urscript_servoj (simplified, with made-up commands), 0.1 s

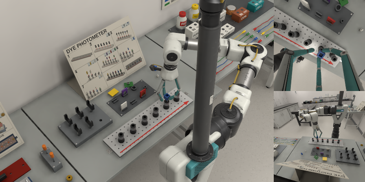R joints 99 73 -87 117 -86 93 -48, 433 -286 102, 1 4 -100, 3 -100 -4, 32, tips 0 -27 199, 18 8 200, -18 8 200. Torso joints 269. Base. Camera -328 556 1406, 51 -43 -75, -65 -76 0
servoj([1.7212, 1.2736, -1.5133, 2.0377, -1.5041, 1.6212, -0.8378])
rq_move(208)
set_thumb([0.000, -0.027, 0.199])
set_index([0.018, 0.008, 0.200])
set_middle([-0.018, 0.008, 0.200])
set_torso([0.269])
set_base([0.000, 0.000, 0.0000])

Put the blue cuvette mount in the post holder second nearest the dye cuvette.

rq_move(200)
set_thumb([0.000, -0.031, 0.199])
set_index([0.022, 0.011, 0.200])
set_middle([-0.022, 0.010, 0.200])
